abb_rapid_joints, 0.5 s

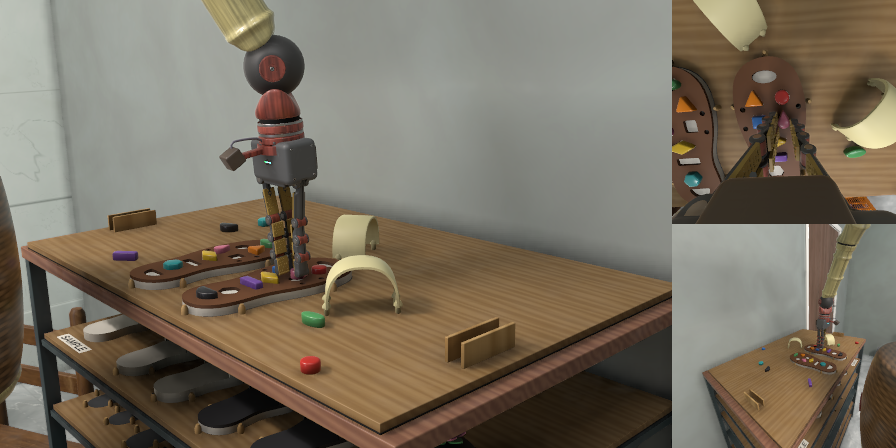R joints 42 20 49 81 5 27 -38, 460 -366 56, 7 -1 -100, -15 -99 0, 19. Torso joints 347. Base. Camera -279 -1153 369, 71 67 -24, 68 -73 -3
MoveAbsJ [41.7,19.8,49.2,80.5,5.2,27.0,-37.6], vmax, fine, tool0;
g_MoveTo 18.6;
Set_torso [346.9];
Set_base [0.0,0.0,0.0];

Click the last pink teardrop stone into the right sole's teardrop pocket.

MoveAbsJ [42.0,19.2,49.8,81.3,5.8,26.0,-38.5], vmax, fine, tool0;
g_MoveTo 9.6;
Set_base [0.1,0.1,0.0];
